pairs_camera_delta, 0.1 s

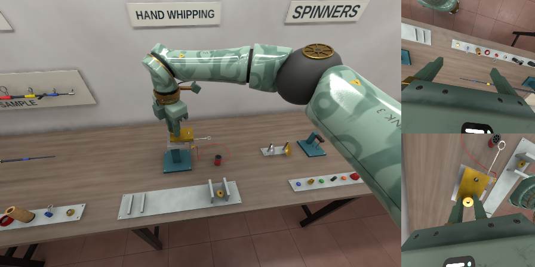R -88 -10 500, 0 71 71, 66 53 -53, 23. L -465 76 266, 0 71 71, -99 10 -10, 110. Base. Head -8 45. Camera 525, 0 -71 -71

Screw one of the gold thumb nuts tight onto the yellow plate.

R: position x=+0 y=+1 z=+0 rotation rx=+0.0 ry=+21.6 rz=+21.5 grip=-23 | L: position x=+0 y=+0 z=+0 | base forward=+0 left=+0 turn_left=+0.0
